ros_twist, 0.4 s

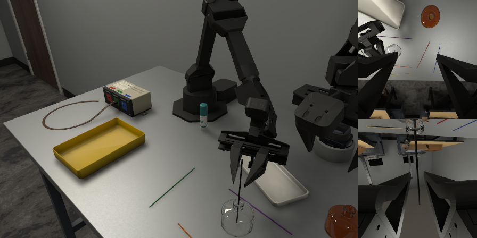R 396 -48 133, 93 34 -16, -34 94 0, 22. L 338 83 226, -2 -3 -100, 7 100 -3, 66. Camera 775 193 540, -58 -63 -51, -72 69 -5

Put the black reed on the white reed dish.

right_twist: {linear: {x: -0.003, y: 0.003, z: 0.000}, angular: {x: -0.01, y: 0.00, z: 0.00}}
right_gripper: {position: 0.006}
left_twist: {linear: {x: 0.000, y: 0.000, z: 0.000}, angular: {x: 0.00, y: 0.00, z: 0.00}}
left_gripper: {position: 0.066}
